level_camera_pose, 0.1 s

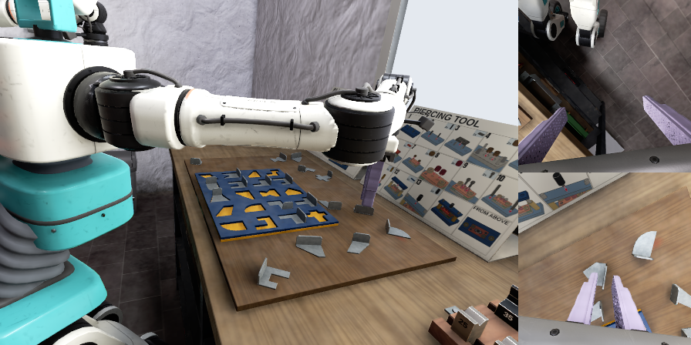R 288 295 634, 0 100 0, -26 0 -97, 24. L -480 168 926, 0 100 1, -98 0 21, 128. Base. Camera 350, 3 36 93, 100 -8 0
R572574408500600500474500403024 L380542482500600501402500521128 B500500500

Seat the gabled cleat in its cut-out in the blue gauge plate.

R572577408 L380542481
